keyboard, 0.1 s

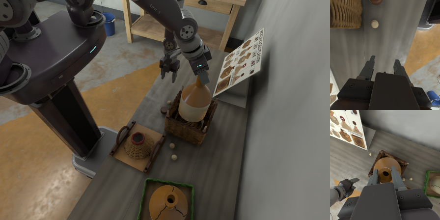R 160 433 479, 45 89 9, 18 1 -98, 36. L 48 665 715, 0 100 0, -90 0 43, 55. Base. Camera 766, 3 80 60, 100 -4 0

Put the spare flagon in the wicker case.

R> f14 x36
